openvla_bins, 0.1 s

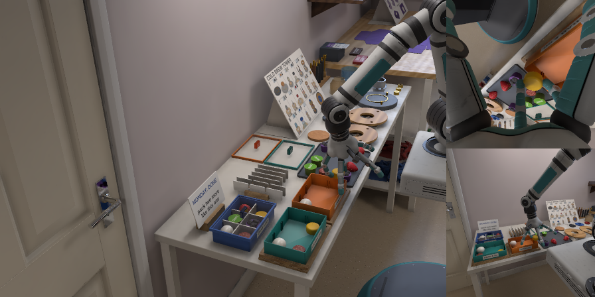R 418 75 1699, 29 77 57, -75 -18 63, 116, tips 0 -119 127, 112 -37 129, 31 44 146, -15 20 156, -112 -36 129. Base. Camera 988, -6 -88 -47

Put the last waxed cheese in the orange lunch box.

126 131 126 128 128 128 182 128 128 128 128 128 128 128 128 128 128 128 128 128 128 128 128 128 128
